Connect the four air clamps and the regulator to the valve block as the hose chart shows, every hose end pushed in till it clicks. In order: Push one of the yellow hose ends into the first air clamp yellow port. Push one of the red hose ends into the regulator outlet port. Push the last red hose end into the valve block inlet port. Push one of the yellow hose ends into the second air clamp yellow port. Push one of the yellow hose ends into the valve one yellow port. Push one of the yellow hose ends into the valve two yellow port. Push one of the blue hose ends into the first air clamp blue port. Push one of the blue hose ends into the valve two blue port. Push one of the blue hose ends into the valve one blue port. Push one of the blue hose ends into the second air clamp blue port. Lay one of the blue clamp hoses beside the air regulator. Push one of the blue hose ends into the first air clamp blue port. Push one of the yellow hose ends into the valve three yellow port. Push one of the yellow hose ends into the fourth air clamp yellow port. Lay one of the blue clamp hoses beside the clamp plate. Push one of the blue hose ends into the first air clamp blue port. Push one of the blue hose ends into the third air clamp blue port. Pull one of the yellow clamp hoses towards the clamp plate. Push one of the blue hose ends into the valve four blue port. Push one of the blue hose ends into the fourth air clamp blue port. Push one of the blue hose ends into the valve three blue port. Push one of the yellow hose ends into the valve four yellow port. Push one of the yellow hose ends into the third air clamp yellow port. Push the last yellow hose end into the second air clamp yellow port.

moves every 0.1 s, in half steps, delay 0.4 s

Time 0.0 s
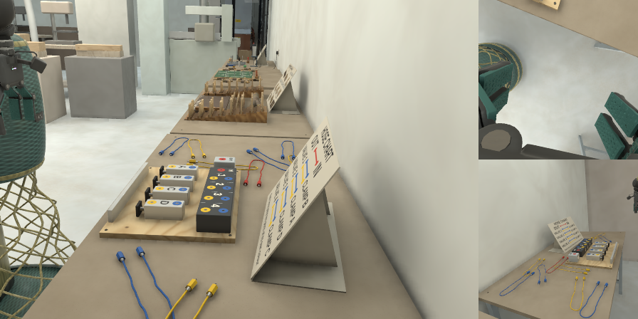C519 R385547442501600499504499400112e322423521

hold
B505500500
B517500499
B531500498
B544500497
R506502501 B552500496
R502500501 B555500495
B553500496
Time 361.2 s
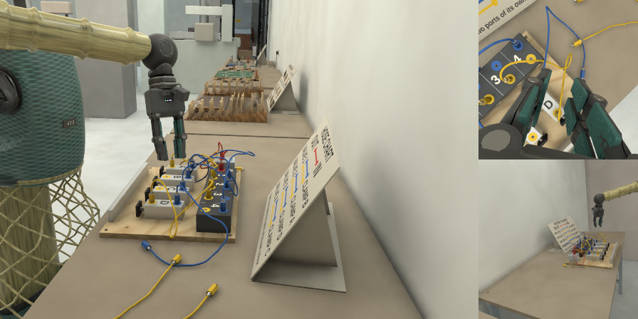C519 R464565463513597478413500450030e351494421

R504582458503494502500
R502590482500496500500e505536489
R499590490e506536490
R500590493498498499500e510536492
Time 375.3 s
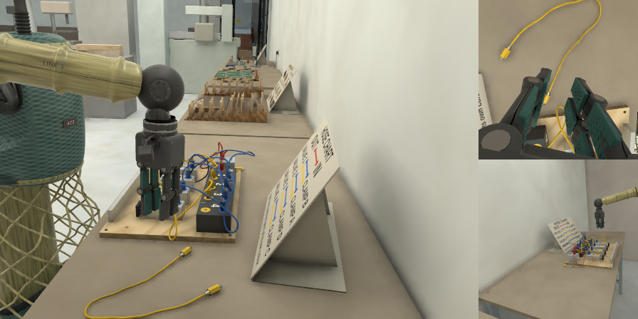C519 R465583423497600495410500545030e349504415

R546520551
R538508542
R524504526
R511500513
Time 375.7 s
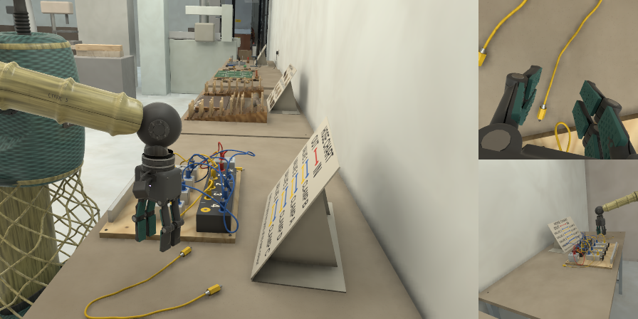C519 R464600426496600495415500552054e352510414

R505500508
hold
hold
hold
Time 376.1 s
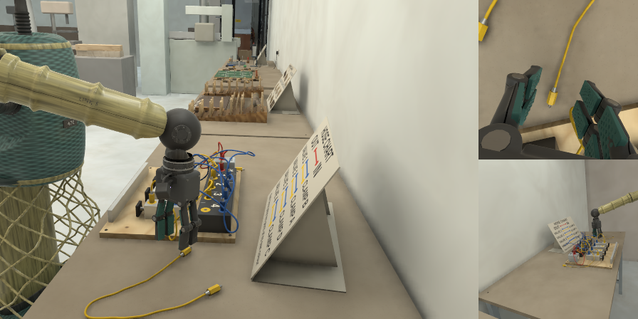C519 R472603434496600495415499553054e361509418

hold
R497498498
R498498496
hold
hold
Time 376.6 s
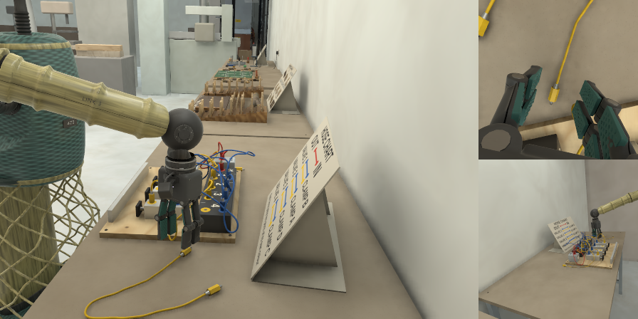C519 R473603435496600495415500552054e362509419

R499500502
hold
R499504502500500500476
R500516500e500514496
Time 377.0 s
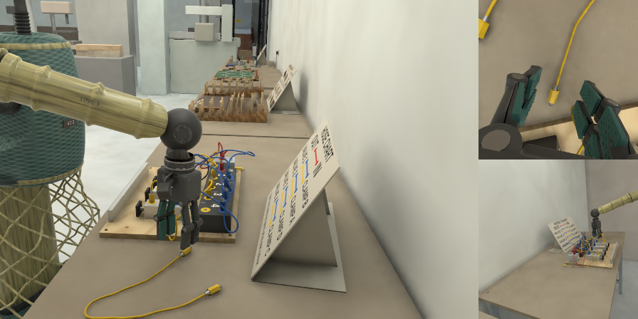C519 R472603435496600495415500552054e361509419

R500530500500498500500
R498540499
R498538499
R499528502
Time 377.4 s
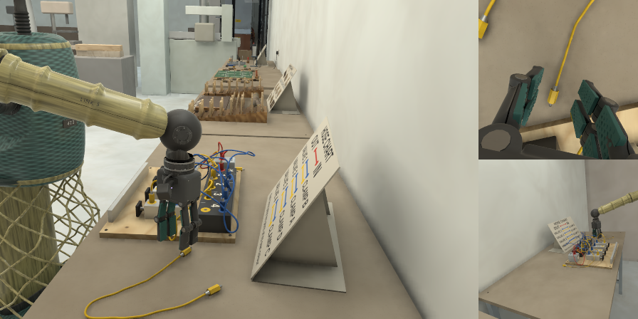C519 R472604435497600495415500552040e361509419

R501520503
R499514502
R500510500
hold
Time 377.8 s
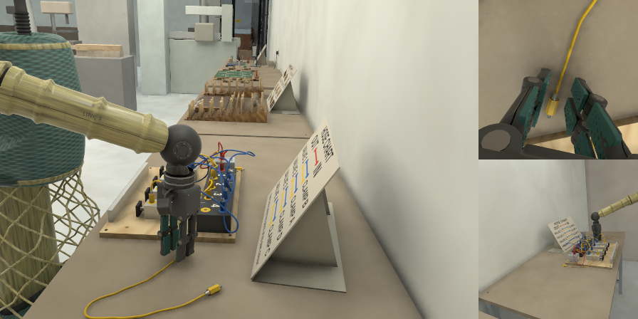C519 R472612434496600495414500552030e362513418

hold
R500500500500498500477
hold
hold
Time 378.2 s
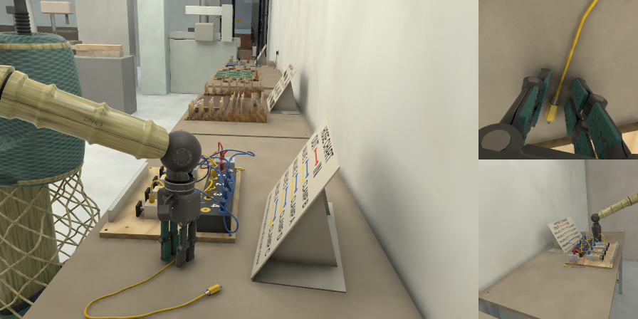C519 R472614434497600495414500552030e363514418

hold
hold
hold
hold
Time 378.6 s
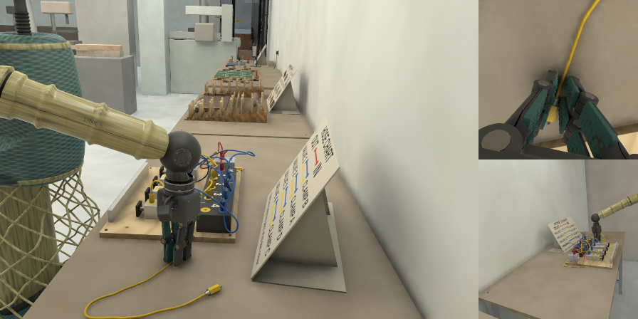C519 R472615434497600495414500551013e363514418

R501498503
R502500504e499508497
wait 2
R501484503
R503466502497496501500
R517440499488476504500
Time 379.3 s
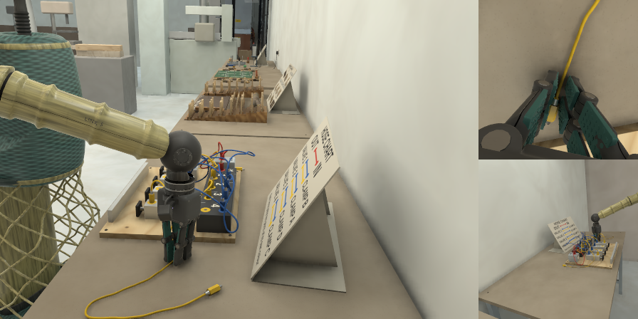C519 R472614435497600495414500551013e363514418

R533422497478456510500e536456534
R545424504467446512500e548454544
R546440517459442510500
R546468535454444507500
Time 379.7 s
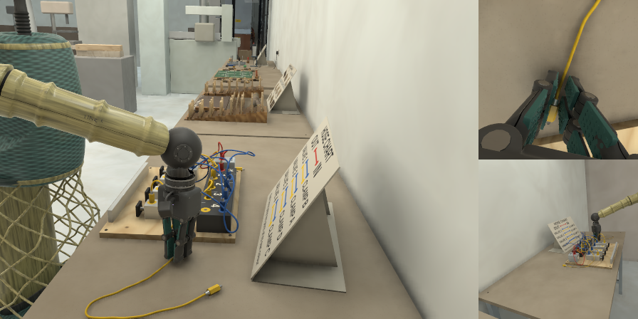C519 R473611435497600494413500550013e363513418

R544488550451450503500e562456564
R533504560459464498500e554470554
R520508564472476497500e541478544
R504502554487486499500e524484529
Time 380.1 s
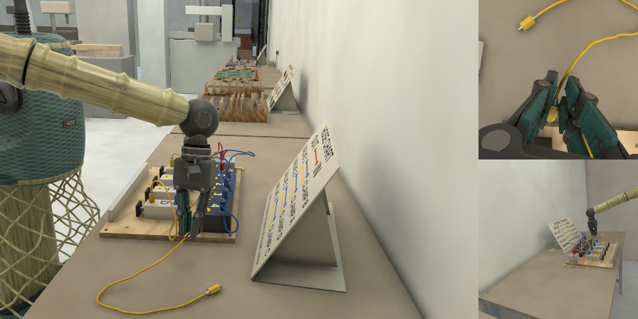C519 R481597435496596472401500515013e372503427

R498492546e513488517
R496482537
R496480537504500500500
R497482531
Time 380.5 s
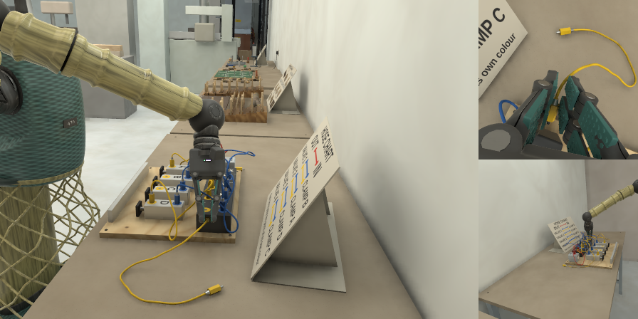C519 R488596447507584446401500487013e383496438

R499482528
R500478519
R499478509
R495480511
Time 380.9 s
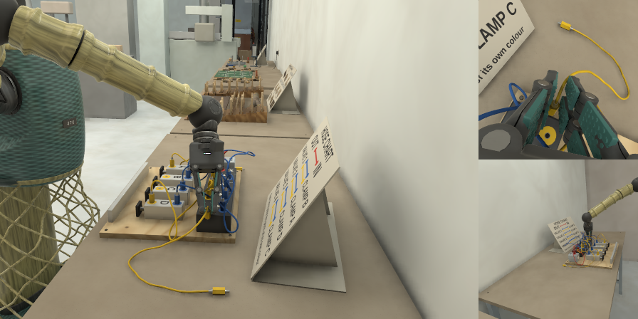C519 R487593454508582443401499485014e385492442

R491486518
R491494523e500500500
R493498519
R496502510
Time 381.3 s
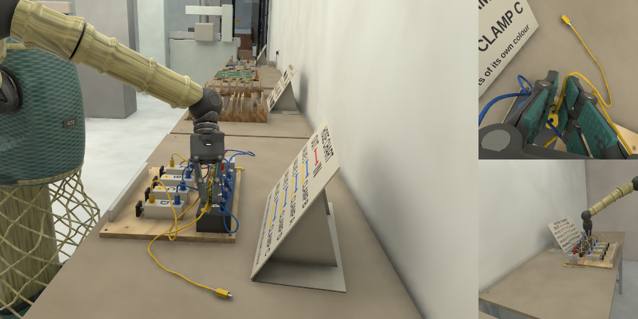C519 R487590457509583444401500484012e384490442

R500500504
hold
hold
hold
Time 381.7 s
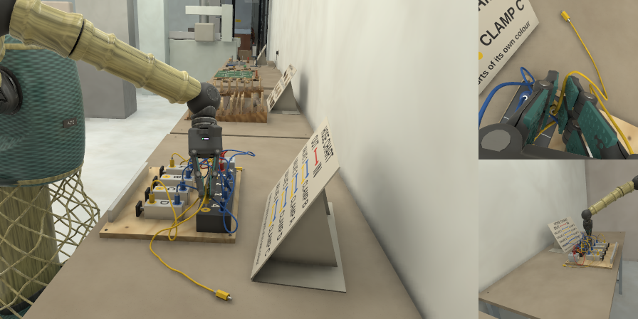C519 R485588461509583445401500485012e384489443

hold
hold
R500502500511500502500
R501504498521500504500
R500506496530500504500
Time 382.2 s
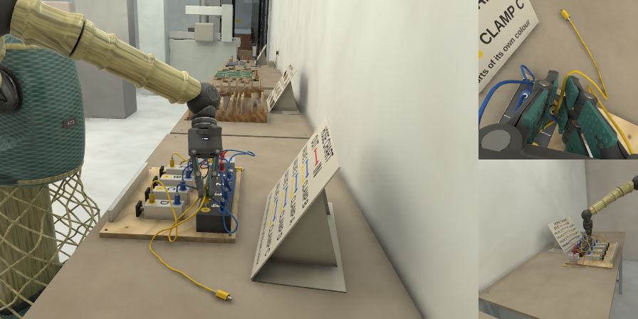C519 R485588462508583445401500485012e384489443

R500506493533500504500
R499510495527500502500
R499512497518500502500e487528476
R500512500
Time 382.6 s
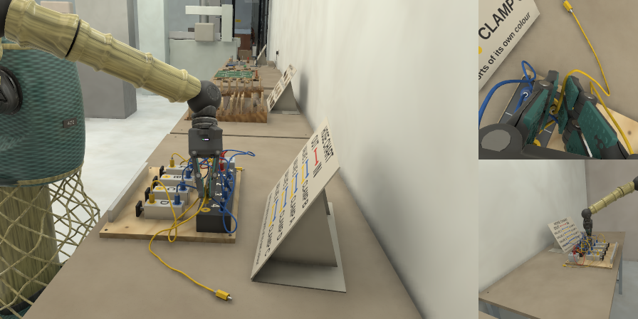C519 R485589461507588453401500485012e382491441

R500514500503500502500
R500516500506500501500
R499520497509500501500
R499524497509500501500
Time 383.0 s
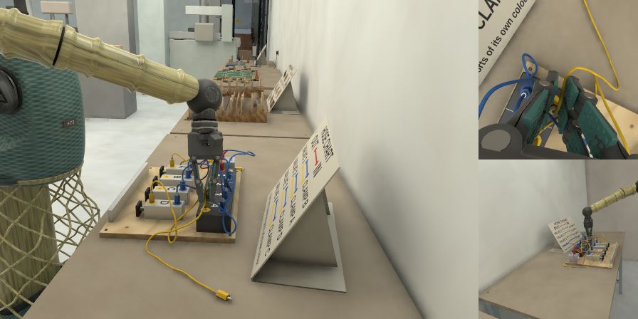C519 R485591460505595469401500485012e378496434

R499528497508500502500
R501524503501500503500
R500518504493500500500
R500514507489500498500e511498509
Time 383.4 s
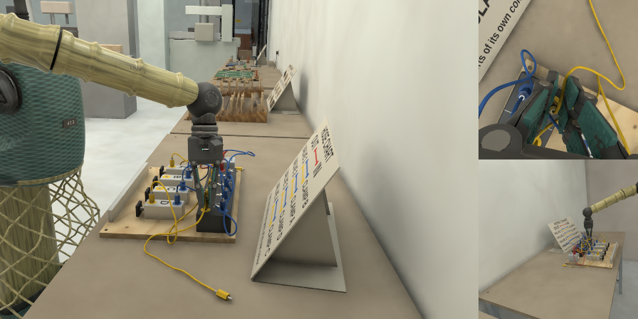C519 R485593460505597475401501485012e377500432

R501514505489500498500e512500507
R501514505490500501500
R500514507488500500500
R500514507489500498500
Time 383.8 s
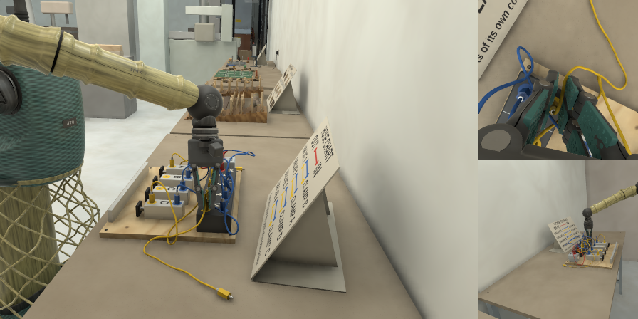C519 R485594460505596473401501485012e378500432

R500514507491500499500
R501508503500500500500
R500502500509500501500
R500498500511500502500
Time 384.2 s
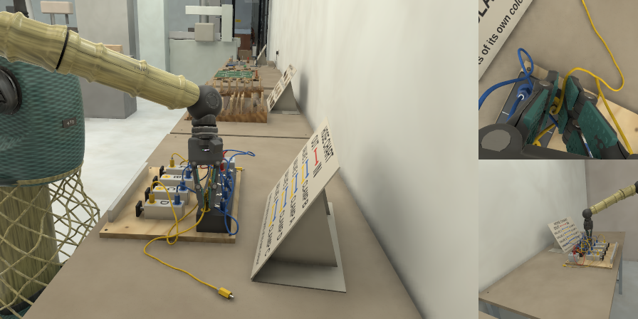C519 R485594461506593465401500485012e380497435

R500494500506500501500
R500492500503500499500
hold
hold
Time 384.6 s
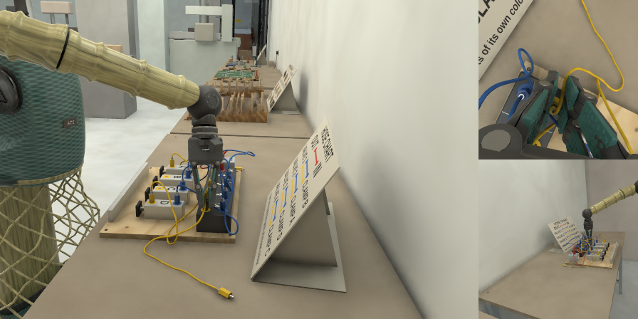C519 R485594460505594467401500485012e379497435

R499504502
R499514502e504512498
R499518502
hold
